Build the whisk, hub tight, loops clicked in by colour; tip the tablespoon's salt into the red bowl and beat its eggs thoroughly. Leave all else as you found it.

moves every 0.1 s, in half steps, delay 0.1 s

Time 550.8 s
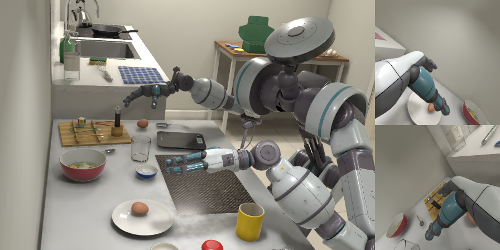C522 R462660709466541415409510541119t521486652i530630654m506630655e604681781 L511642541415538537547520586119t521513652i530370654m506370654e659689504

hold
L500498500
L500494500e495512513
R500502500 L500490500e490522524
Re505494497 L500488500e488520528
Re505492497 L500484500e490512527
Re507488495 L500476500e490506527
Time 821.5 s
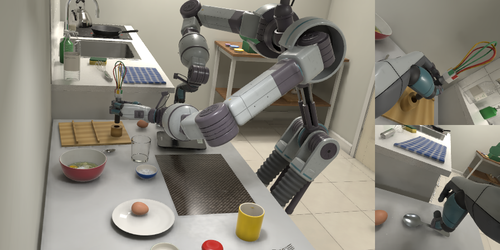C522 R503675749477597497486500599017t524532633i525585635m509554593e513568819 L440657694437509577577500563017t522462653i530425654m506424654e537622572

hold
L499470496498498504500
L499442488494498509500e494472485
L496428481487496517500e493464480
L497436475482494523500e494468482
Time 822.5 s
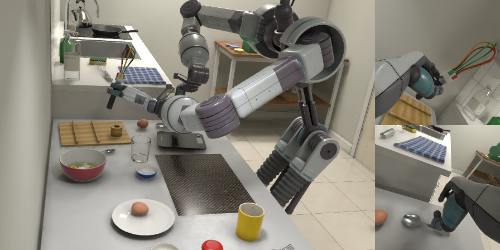C522 R503675749477597497486500599017t524532633i525585635m509554593e513568819 L438636683428507569565540564017t522462653i530425654m506424654e536612566

L492456444459486542500e503464473
L491462440457486540500e506462471
L489466437455486537500e508460470
L488468435452484537500e511456467
L490476434451484535500e512458469
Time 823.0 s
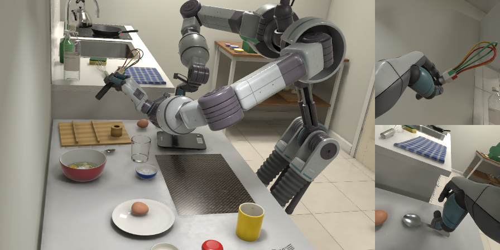C522 R503675749477597497486500599017t524532633i525585635m509554593e513568819 L436624668417504556536581546017t522462653i530425654m506424654e537602559

L490476434453484534500e514456468
L488480432452484532500e516456467
L487486430449484529500e518458467
L487486430448484527500e520456466
L487488430448482527500e521454468
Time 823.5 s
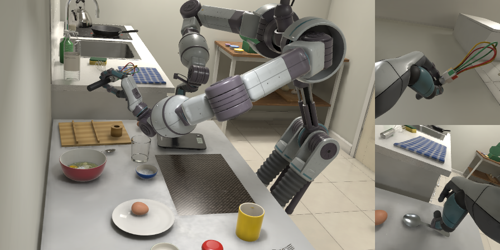C522 R503675749477597497486500599017t524532633i525585635m509554593e513568819 L433619650409501542504600507017t522462653i530425654m506424654e541591550

L488496432447482526500e521458470
L487496433446482524500e523456471
L488502435445482520500e525456473
L489504437445480520500e528462470
L490508438444480518500e537480466
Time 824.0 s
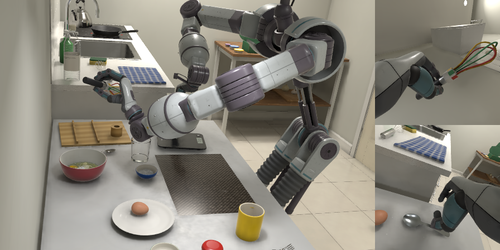C522 R503675749477597497486500599017t524532633i525585635m509554593e513568819 L429618631404497527485590458017t522462653i530425654m506424654e547580543

L490512441444480515500e540486467
L489506444443480514500e536472472
L490512448442480512500
L491518450443480509500e537488473
L493522456446480507500
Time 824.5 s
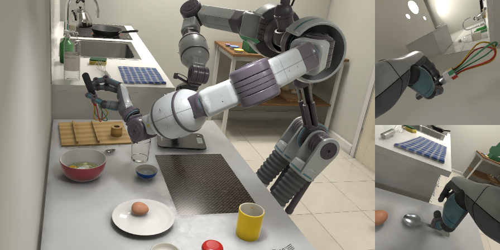C522 R503675749477597497486500599017t524532633i525585635m509554593e513568819 L427620615401492511486555417017t522462653i530425654m506424654e556573535

L493520459449480504500
L493520466455482505500
L494526467462486502500
L494530475470488499500
L495532479477490499500e502498499
